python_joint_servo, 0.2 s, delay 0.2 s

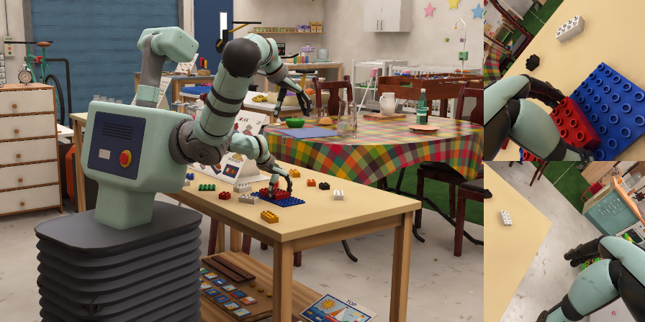R joints 50 147 -5 131 141 -79 87, 372 -312 341, 0 0 -100, 91 -42 0, 81, tips 13 -10 103, 18 89 104, 3 90 105. L joints 92 14 -76 76 67 -85 98, 567 -126 23, 1 0 -100, -97 25 -1, 65, tips 12 -2 104, 18 -79 105, 3 -80 105. Torso joints 158. Base. Camera -1006 -1324 563, 74 64 -21, 66 -75 0
right.servo_j([0.875, 2.563, -0.092, 2.283, 2.466, -1.379, 1.520])
right.gripper.move(0.081)
right.move_thumb(0.013, -0.010, 0.103)
right.move_index(0.018, 0.089, 0.104)
right.move_middle(0.003, 0.090, 0.105)
left.servo_j([1.614, 0.246, -1.319, 1.325, 1.175, -1.491, 1.713])
left.gripper.move(0.065)
left.move_thumb(0.012, -0.002, 0.104)
left.move_index(0.018, -0.079, 0.105)
left.move_middle(0.003, -0.080, 0.105)
torso.move(0.158)
base.move(0.000, 0.000, 0.000)

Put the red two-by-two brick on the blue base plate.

right.servo_j([0.874, 2.563, -0.092, 2.285, 2.464, -1.378, 1.521])
left.servo_j([1.627, 0.257, -1.306, 1.340, 1.197, -1.505, 1.704])
left.gripper.move(0.080)
left.move_thumb(0.013, 0.007, 0.104)
left.move_index(0.018, -0.085, 0.105)
left.move_middle(0.003, -0.085, 0.105)
